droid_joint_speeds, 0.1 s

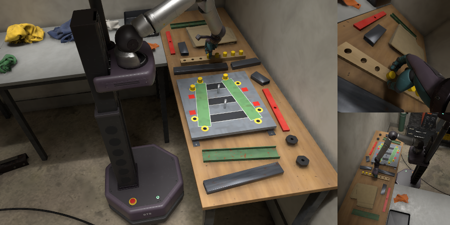R joints -15 67 17 80 -135 -25 72, 511 348 889, 0 0 -100, 4 100 0, 37, tips 15 21 124, 24 73 125, 6 73 125, -10 40 66, -21 39 59. Torso joints 827. Base. Camera 104 -1042 1804, 7 71 -70, 99 -15 -6

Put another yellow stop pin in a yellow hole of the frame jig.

[0.00, 0.00, 0.00, 0.00, 0.00, 0.00, 0.00, 0.61, 0.000, 0.000, 0.000, 0.000, 0.000, 0.000, 0.000, 0.000, 0.000, 0.000, 0.000, 0.000, 0.000, 0.000, 0.000, 0.000, 0.000, 0.000, 0.00]
